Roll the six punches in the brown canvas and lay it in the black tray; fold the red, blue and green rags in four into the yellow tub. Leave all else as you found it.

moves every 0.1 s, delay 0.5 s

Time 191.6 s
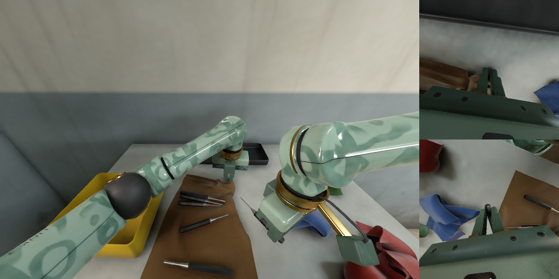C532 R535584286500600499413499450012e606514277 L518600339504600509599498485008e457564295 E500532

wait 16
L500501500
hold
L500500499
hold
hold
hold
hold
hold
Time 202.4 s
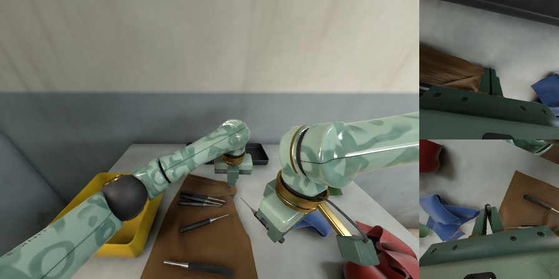C532 R535584286500600499413499450012e606514277 L520600334507599509599494490002e454565296 E500532

L500497501503500498500
L500497501503500498500
L501497502502500498500
L501498503502500498500
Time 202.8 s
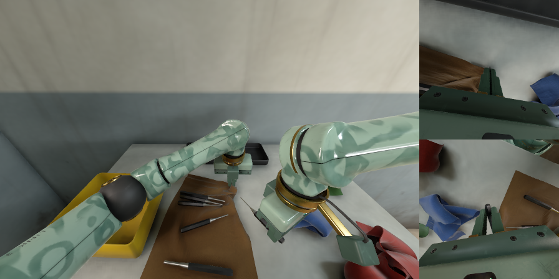C532 R535584286500600499413499450012e606514277 L520600334509599511599493490002e454566295 E500532

L501499503
L501499504501500499500
L502499506501500499500
L502500507
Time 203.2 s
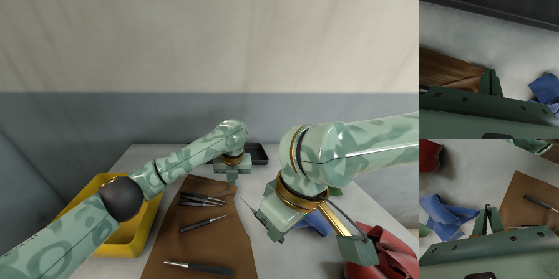C532 R535584286500600499413499450012e606514277 L520599335512598515599490489002e452567296 E500532

L502500507
L502501507
L503501507
L502500507501500499500
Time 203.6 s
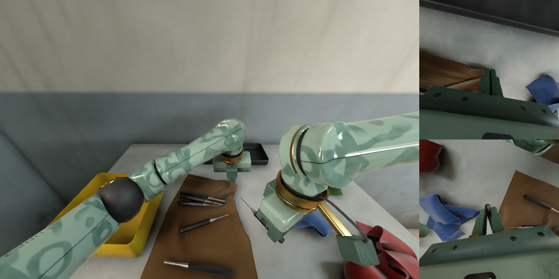C532 R535584286500600499413499450012e606514277 L521598337513598516599488489002e452567295 E500532

L502500505
L501500502
hold
L500499500
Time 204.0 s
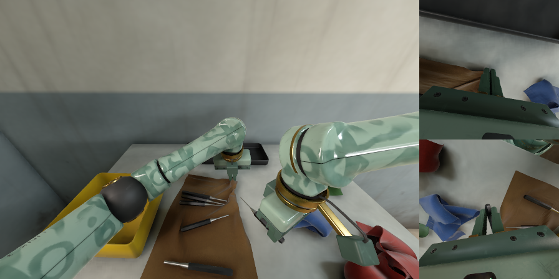C532 R535584286500600499413499450012e606514277 L521599340514598516599488489002e454566295 E500532

hold
hold
hold
hold
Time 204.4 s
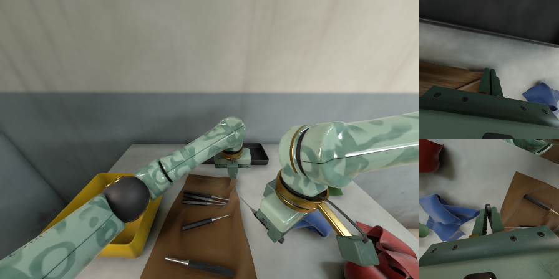C532 R535584286500600499413499450012e606514277 L522599342514597517599487489002e456566295 E500532

hold
hold
hold
L500500500500500501522
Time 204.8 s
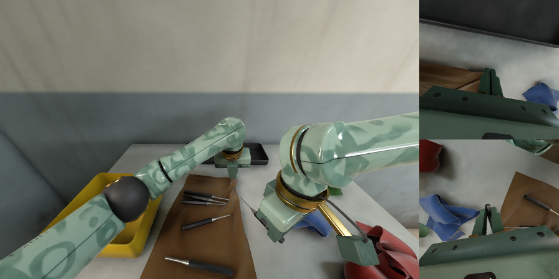C532 R535584286500600499413499450012e606514277 L522599342514597517599487489002e455566295 E500532

hold
hold
hold
hold
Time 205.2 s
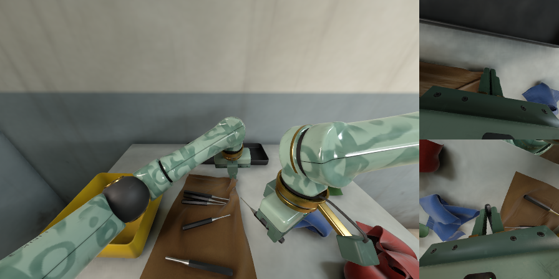C532 R535584286500600499413499450012e606514277 L522599342514597517599487489002e455566295 E500532

L500499499
hold
hold
L499494500
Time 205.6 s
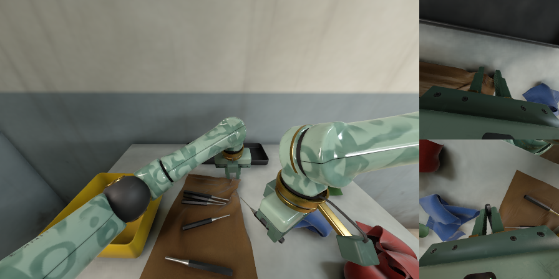C532 R535584286500600499413499450012e606514277 L522599342514598517599488489024e456566295 E500532

L499488500
L498480499
L497476499500499499500
L492479499499494500500
L488486499498490500500
L486490499497487500500
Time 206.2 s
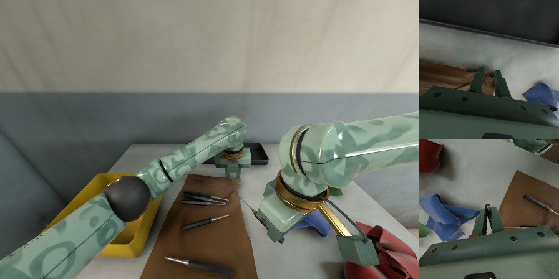C532 R535584286500600499413499450012e606514277 L522598342514598517599488489024e456565295 E500532

L485493499497486500500
L485495498497485500500
L484495498497485500500
L485495498497486500500
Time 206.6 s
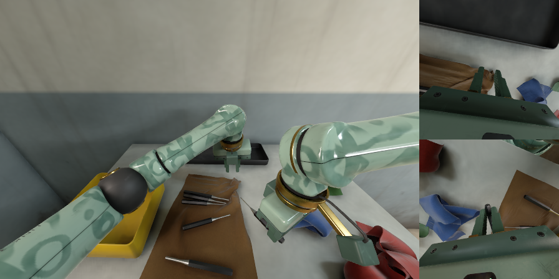C532 R535584286500600499413499450012e606514277 L520590342513598517599488493024e455560297 E500532

L485494499498486501500
L485494498498485501500
L485495498497485500500
L485494499497486500500
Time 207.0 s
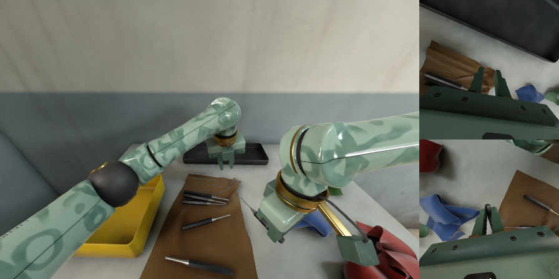C532 R535584286500600499413499450012e606514277 L514587342510598516598488514024e450558298 E500532

L485494498497486500500
L485494498497486500500
L485495498497486500500
L484495498497485500500
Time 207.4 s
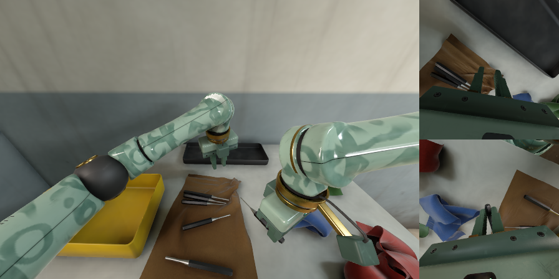C532 R535584286500600499413499450012e606514277 L507585341506599514593489535024e444554299 E500532

L485494498497485500500
L485494498497485500500
L485494498497486500500
L485495498497486500500
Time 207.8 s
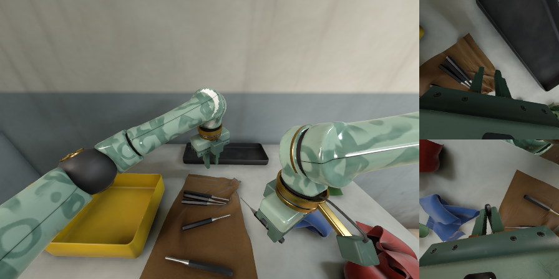C532 R535584286500600499413499450012e606514277 L501582341504599511583490555024e439550299 E500532

L485494498497486500500
L485494498497486500500
L485494498498485501497
L487495498498487501500
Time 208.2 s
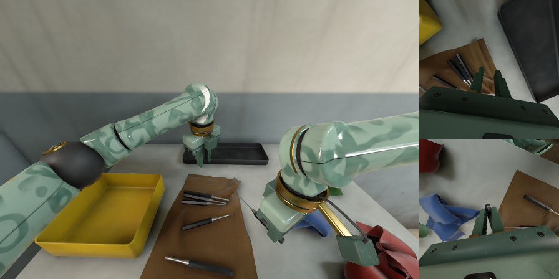C532 R535584286500600499413499450012e606514277 L495580340502600507569493572024e434546299 E500532

L489496499498489500500
L492497499498492500500
L494498499499495500500
L497498499
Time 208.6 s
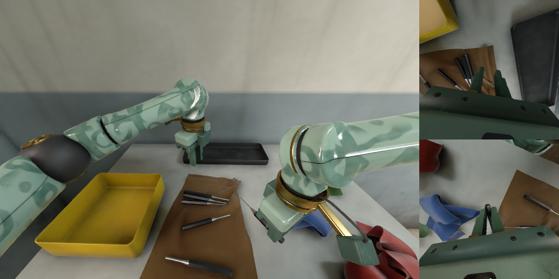C532 R535584286500600499413499450012e606514277 L488578339501600503552496585024e429542299 E500532

L499499499500499500500
hold
hold
B499500500
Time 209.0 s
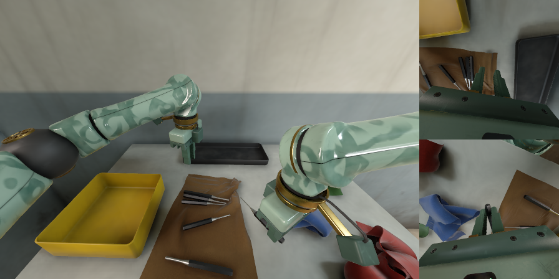C532 R535584286500600499413499450012e606514277 L483577339500600501537499593021e425539298 E500532

B490500499
B475501498
B464502497
B461502497
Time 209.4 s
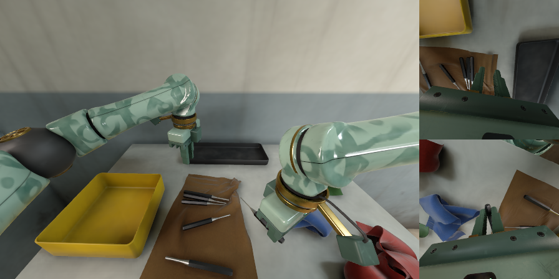C532 R535584286500600499413499450012e606514277 L482577339500600500535500594021e425538298 E500532

B469502498
B483501499
hold
hold
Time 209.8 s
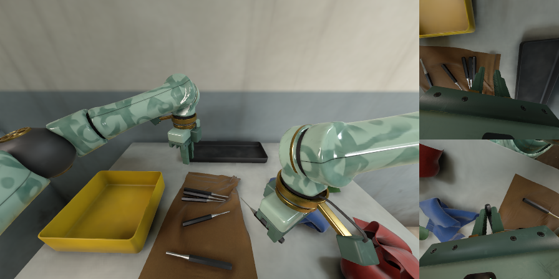C532 R535584286500600499413499450012e606514276 L482577339500600500535500594021e425538297 E500532

hold
hold
R499500500500498500500
R497501503500497500500
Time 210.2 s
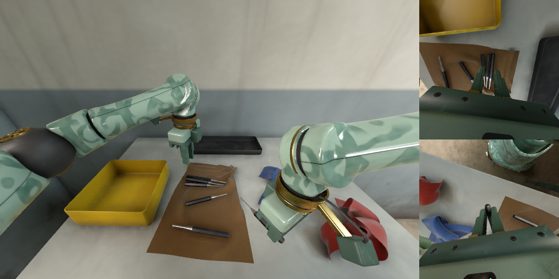C532 R535584286500600500413500450012e606514278 L482576339500600501535499594021e425539299 E500532

R495500504500494500500
R494500505500492500500
R493501507501490500500
R492501509501488500500
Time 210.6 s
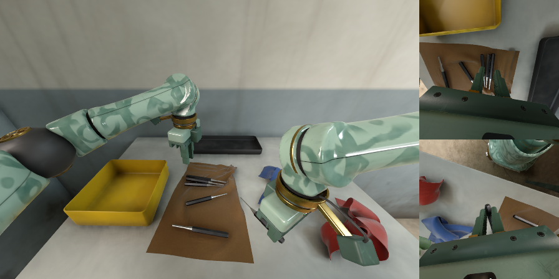C532 R535584286500600500413500450012e606514277 L482576339500600501535499594021e425538298 E500532

R491501509500488500500
R490501508500488500500
R491501508501488500500
R491501508501488500500
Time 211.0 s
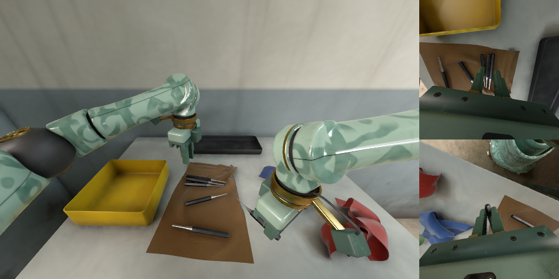C532 R533584288500600499418499443012e604515279 L482577339500600500535499594021e425538298 E500532

R491502508500488500500
R491501509500488500500
R491501509501488500500
R491501509501487501500
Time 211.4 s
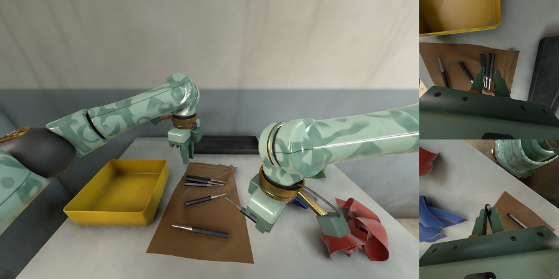C532 R529585292500600499429499429012e600517282 L482577339500600500535500594021e425538298 E500532

R491502508500487501500
R491501509500488500500
R491501509501488500500
R490501509501488500500
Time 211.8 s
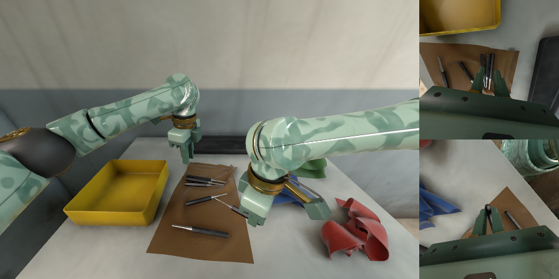C532 R526586295500600499443500418012e596520286 L482577339500600500535500594021e425538298 E500532

R491501508501488500500
R491501508500488500500
R491501509500488500500
R491503509501488500500
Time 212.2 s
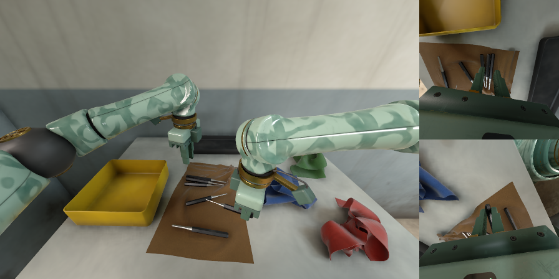C532 R522587299500600499460499408012e593523289 L482577339500600500535500594021e425538298 E500532

R490508510501491500500
R489514511500495500500
R492519509
R495521505501499501500
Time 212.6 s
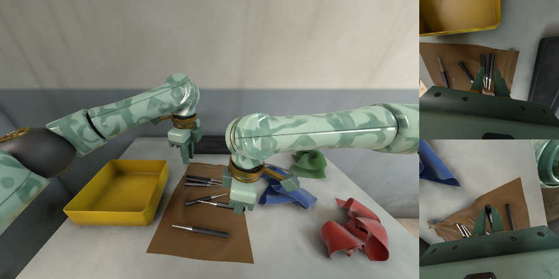C532 R518588304500600500477500403012e589526291 L482577339500600500535499594021e425538298 E500532

R498518502
R500511500
R500505499500500500500
hold
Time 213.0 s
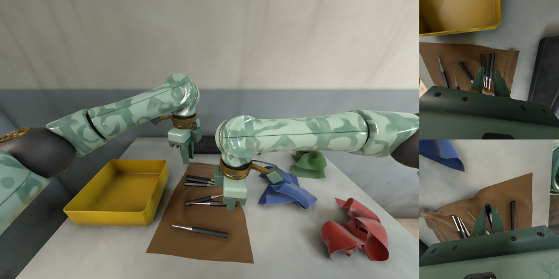C532 R513592308500600500491500400012e584530294 L482577339500600500535499594021e425538298 E500532

hold
R500499500500500500500
hold
R500500499
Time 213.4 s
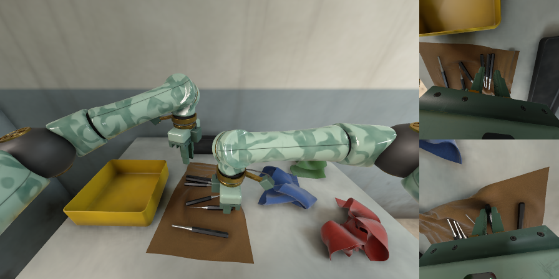C532 R512599310500600501492500400012e583535295 L482577339500600500535500594021e425538298 E500532

hold
hold
hold
R500500499500500500510
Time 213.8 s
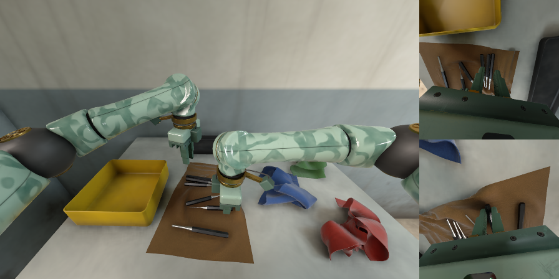C532 R512599310499600501492500400012e583536295 L482577339500600500535500594021e425538298 E500532

hold
hold
R500499500
hold
hold
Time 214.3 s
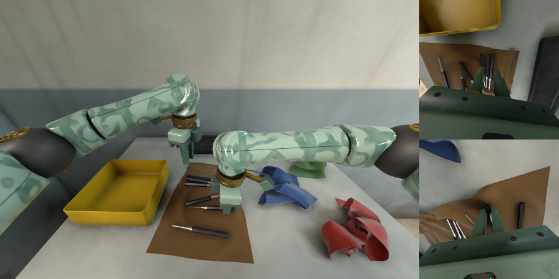C532 R512599310499600500492500400012e583536296 L482577339500600500535500594021e425538298 E500532

hold
hold
R501494499500500499500 L499500500
R500488499500500499503 L498499500
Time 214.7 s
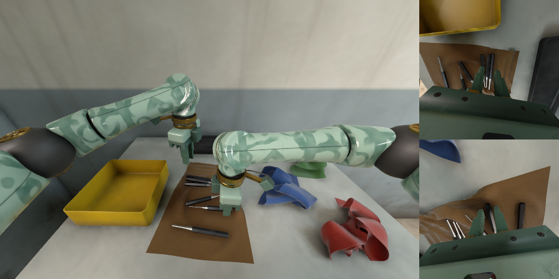C532 R512599310499600500491500400022e583536296 L482577339500600500535500594021e425538298 E500532

R499481499500502499500 L496498500500499500500
R498478499500505500500 L495498500
R497483500500510500500 L493498500500499500500
R495492500500515500500 L493498501
